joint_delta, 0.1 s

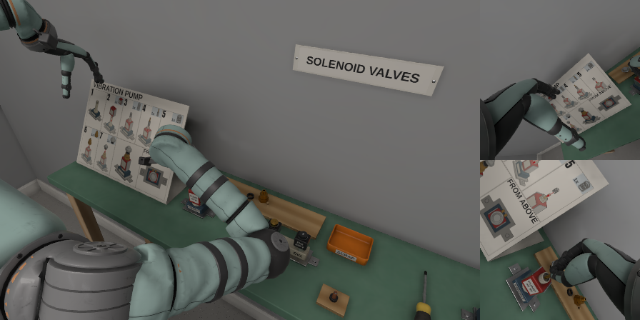R joints 60 35 -41 125 78 -125 98, 466 -54 122, 9 -1 -100, 95 30 9, 0, tips 12 34 103, 18 38 103, 4 50 106. L joints 150 78 -91 128 141 -109 124, 360 154 370, 0 0 -100, -98 -19 0, 81, tips 13 10 103, 18 -89 104, 3 -90 105. Torso joints 233. Base. Camera -1 -476 617, 70 41 -58, 52 -86 1

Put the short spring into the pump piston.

R493499498500489507494500t499503499i501505502m500491496
